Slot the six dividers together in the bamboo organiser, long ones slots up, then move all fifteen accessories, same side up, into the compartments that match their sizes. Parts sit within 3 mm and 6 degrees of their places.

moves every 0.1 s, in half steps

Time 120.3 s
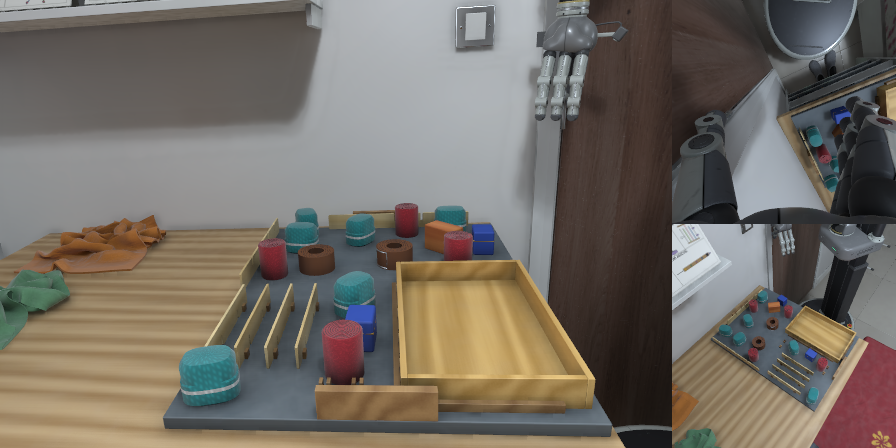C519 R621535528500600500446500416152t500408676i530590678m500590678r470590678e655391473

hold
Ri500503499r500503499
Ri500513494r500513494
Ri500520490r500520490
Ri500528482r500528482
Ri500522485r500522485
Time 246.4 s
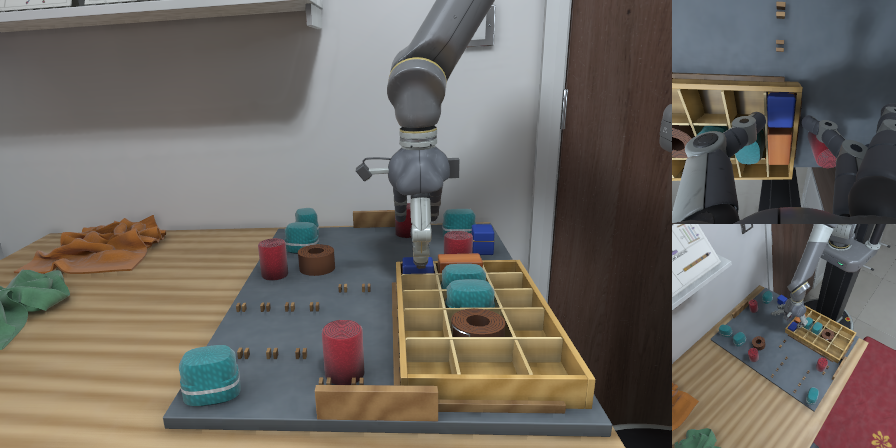C519 R533581457501600504510496599053t500461676i530624658m500537678r470621660e593434446

R557466555498498501500
R574488568r500503497
R571500568r500503497
R559504557498500501500r500506495
R541510538r500507494
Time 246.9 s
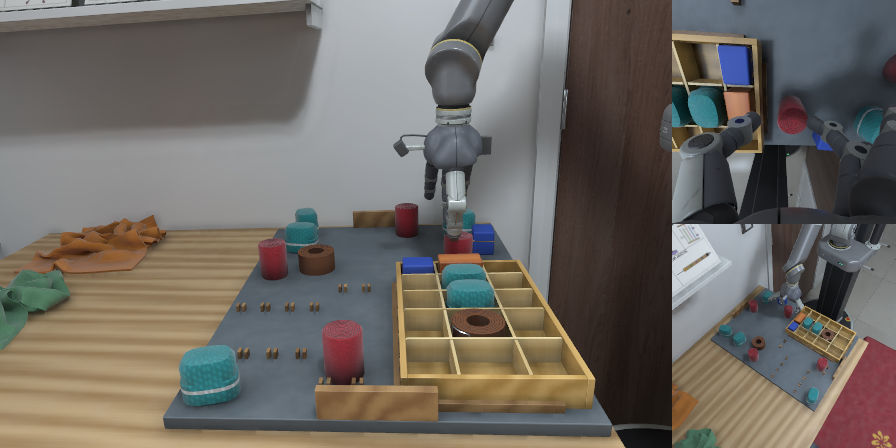C519 R548577472500600503509497600062t500456676i530624657m500542677r470618663e603425456

R524512520
R510508508
R501502502
hold
hold
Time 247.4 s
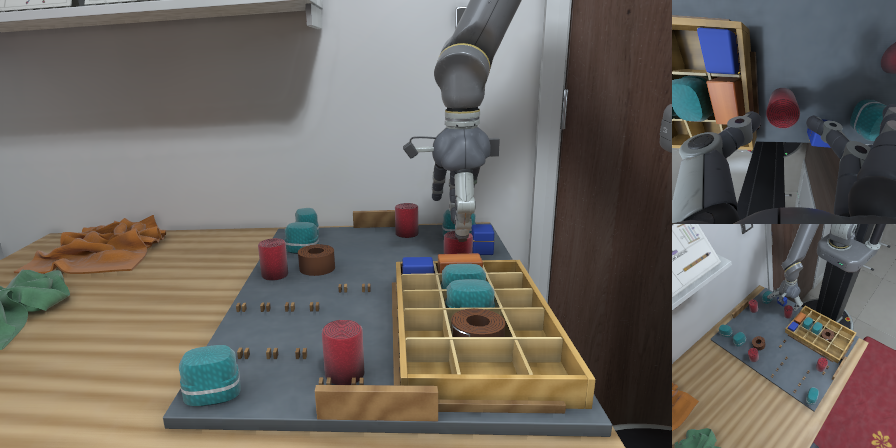C519 R553578476499600502509498600063t500456676i530624657m500542677r470625657e603426458

R498508501
R497518502501500497500
R498524501
R500528500
R500522500
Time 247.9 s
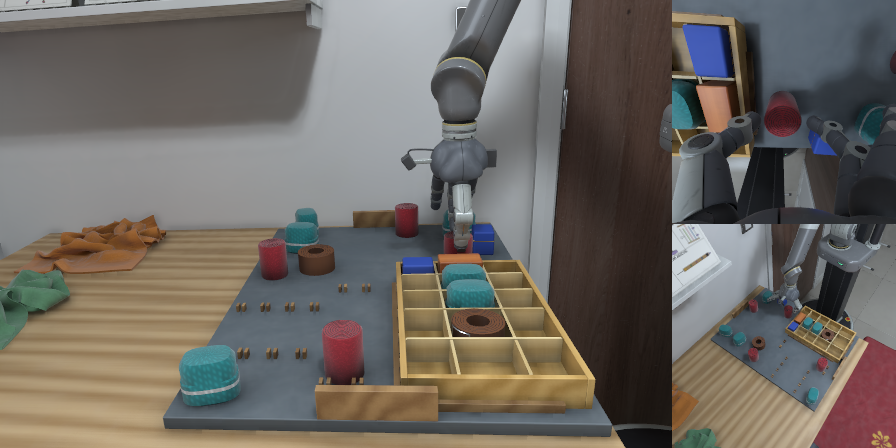C519 R553584476501600503509497600063t500456676i530624657m500542677r470625657e599429459

R500512500t500504500m500496500
R500504500t500512500m500489500
R500502500
Rt500501500m500499500
Rt500502499i500497503m500494499r500498501
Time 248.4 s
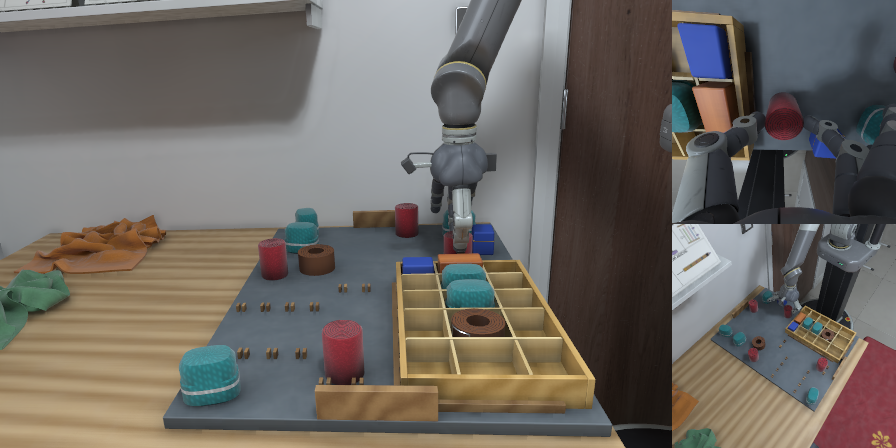C519 R552585476501600503509497600049t500463676i530624657m500536678r470625657e598430459

Rt500507498i500493506m500486497r500495505
Rt500512497i500493506m500481495r500491507
Ri500492506r500491507
Rt500515497i500492506m500481495r500492506
Ri500492506r500492505
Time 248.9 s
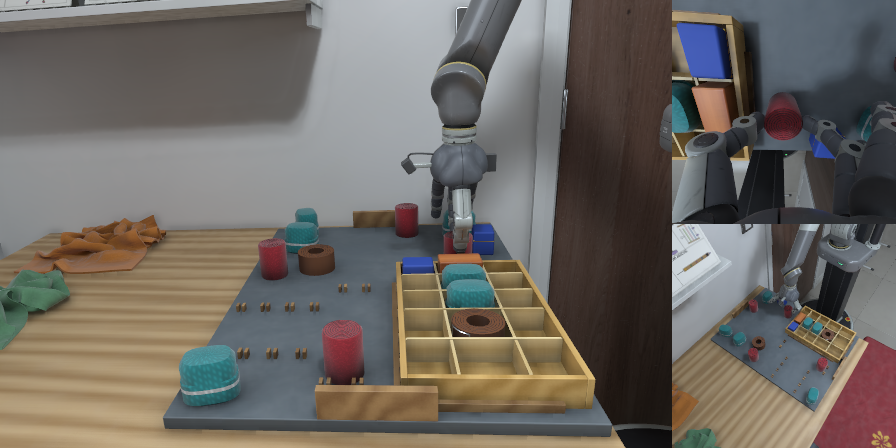C519 R552585476501600503509497600047t500463676i530614666m500533677r470612667e598430459

Ri500492505r500492505
R500496500i500492505m500480495r500492505
R500482500i500492505r500492505
R502464499i500492505r500493504
R503438493i500493504r500496502
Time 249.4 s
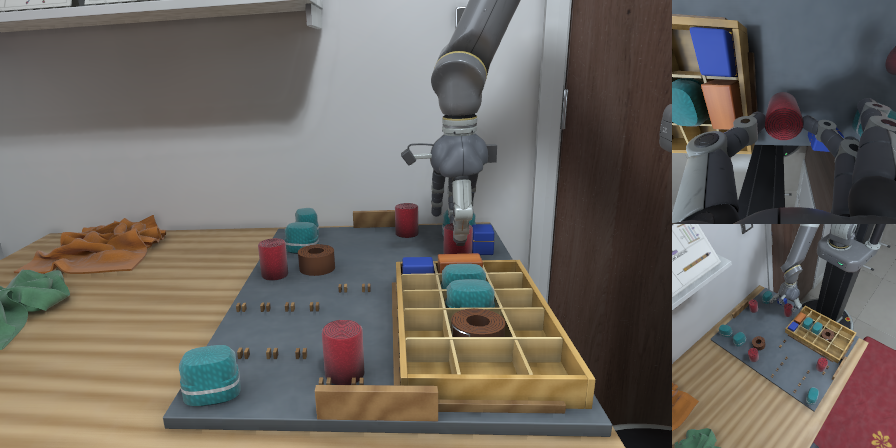C519 R552581476501600503509497600047t500464676i530603673m500534678r470602674e601427458

R505420479500502500500
R512426448500506500500r500498501
R516444418502510499500
R521470393501514497500i500498501r500497501
R525488378499518498500
